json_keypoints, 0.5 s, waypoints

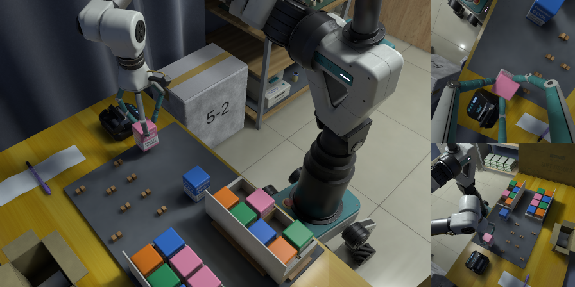R 499 -271 110, 0 0 -100, 99 15 0, 46, tips 0 -25 198, 28 14 199, -28 14 199. Base. Camera 708 423 822, -35 -56 -75, -84 54 -1
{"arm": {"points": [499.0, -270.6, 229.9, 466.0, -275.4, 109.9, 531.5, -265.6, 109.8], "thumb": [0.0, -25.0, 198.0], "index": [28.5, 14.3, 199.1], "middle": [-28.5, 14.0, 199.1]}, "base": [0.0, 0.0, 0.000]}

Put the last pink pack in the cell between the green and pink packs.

{"arm": {"points": [459.2, -163.3, 289.9, 434.9, -167.1, 169.6, 485.9, -159.1, 170.1], "thumb": [0.0, -23.1, 197.1], "index": [20.0, 11.3, 197.8], "middle": [-19.5, 10.5, 197.2]}, "base": [0.0, 0.3, 0.000]}
